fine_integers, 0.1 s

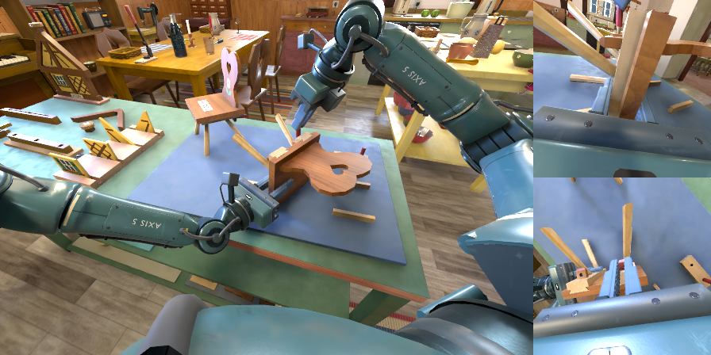R 488 -246 187, 36 17 -91, 43 -90 0, 9. L 432 -186 74, 43 -90 0, -90 -43 0, 29. Base. Head -20 43. Camera 106 -28 417, 69 -25 -68, -34 -94 0
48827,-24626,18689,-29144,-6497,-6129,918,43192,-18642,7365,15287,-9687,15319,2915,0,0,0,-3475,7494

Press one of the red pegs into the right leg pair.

48798,-24720,17991,-29158,-6492,-6056,19,43110,-18577,6567,15484,-9749,15107,138,8,1,1,-3473,7494
